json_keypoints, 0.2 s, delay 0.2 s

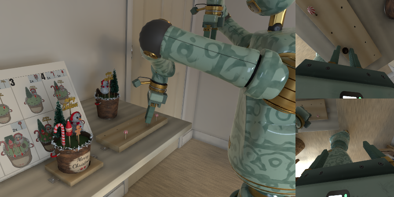R 279 -222 1171, 0 0 -100, -17 -99 0, 110. L 466 -29 898, 21 7 -98, 32 -95 0, 28. Camera 240 799 1289, 25 -91 -34, -96 -29 5
{"right": {"points": [278.5, -222.2, 1291.4, 289.8, -158.1, 1171.5, 267.6, -286.2, 1171.4]}, "left": {"points": [441.1, -37.5, 1015.2, 473.4, -51.4, 898.0, 458.3, -6.0, 898.2]}}

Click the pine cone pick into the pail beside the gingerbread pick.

{"right": {"points": [278.5, -222.0, 1291.5, 289.8, -157.9, 1171.5, 267.6, -286.0, 1171.4]}, "left": {"points": [441.7, -36.5, 1014.1, 469.8, -38.2, 897.0, 463.5, -19.2, 896.9]}}
